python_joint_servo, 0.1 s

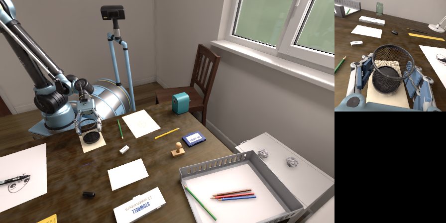R joints -94 -8 148 -59 63 -106, 421 389 67, 72 51 -47, 58 -82 0, 79. Camera 923 937 647, -77 -23 -59, -28 96 1
arm.servo_j([-1.642, -0.144, 2.585, -1.031, 1.097, -1.847])
arm.gripper.move(0.079)

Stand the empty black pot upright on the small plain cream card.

arm.servo_j([-1.634, -0.128, 2.608, -1.029, 1.092, -1.852])
arm.gripper.move(0.070)
